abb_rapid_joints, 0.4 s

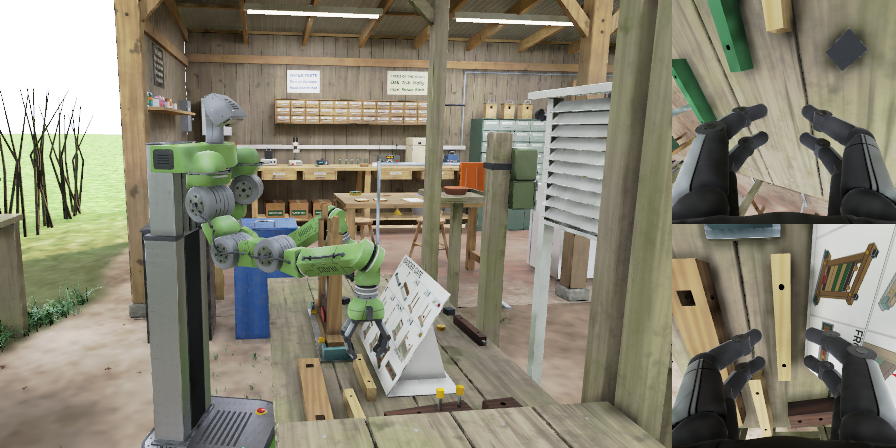R joints 28 35 49 20 133 129 91, 588 -463 790, 0 0 -100, 97 26 0, 48, tips 19 -32 146, 18 32 147, -18 32 147, -18 -32 147. L joints 5 -28 70 83 131 126 129, 511 252 795, 39 11 -91, -92 2 -39, 37, tips 19 27 146, 18 -27 146, -18 -27 146, -18 28 146. Torso joints 545. Base. Camera 672 -1784 1364, -12 98 -18, 99 12 1
T_ROB_R: MoveAbsJ [27.6,34.7,48.6,19.8,133.4,129.5,90.7], vmax, fine, tool0;
T_ROB_R: g_MoveTo 47.7;
T_ROB_R: Set_thumb [18.6,-32.1,146.3];
T_ROB_R: Set_index [18.4,31.5,146.7];
T_ROB_R: Set_middle [-18.4,31.8,146.8];
T_ROB_R: Set_ring [-18.4,-31.6,146.8];
T_ROB_L: MoveAbsJ [4.8,-27.8,69.9,82.6,130.9,126.1,128.9], vmax, fine, tool0;
T_ROB_L: g_MoveTo 37.5;
T_ROB_L: Set_thumb [18.8,26.9,146.1];
T_ROB_L: Set_index [18.4,-26.5,146.3];
T_ROB_L: Set_middle [-18.4,-26.6,146.5];
T_ROB_L: Set_ring [-18.4,27.5,146.0];
Set_torso [545.4];
Set_base [0.0,0.0,0.0];

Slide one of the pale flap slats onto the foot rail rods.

T_ROB_R: MoveAbsJ [27.6,32.4,44.2,23.3,136.6,124.5,93.9], vmax, fine, tool0;
T_ROB_R: g_MoveTo 48.2;
T_ROB_R: Set_thumb [18.6,-32.4,146.4];
T_ROB_R: Set_index [18.4,31.7,146.6];
T_ROB_R: Set_middle [-18.4,32.1,146.8];
T_ROB_R: Set_ring [-18.4,-32.0,146.9];
T_ROB_L: g_MoveTo 37.4;
T_ROB_L: Set_thumb [18.9,27.7,145.9];
T_ROB_L: Set_index [18.4,-26.7,146.3];
T_ROB_L: Set_middle [-18.4,-27.6,146.4];
T_ROB_L: Set_ring [-18.4,27.9,146.0];
Set_base [-0.2,-0.1,0.0];
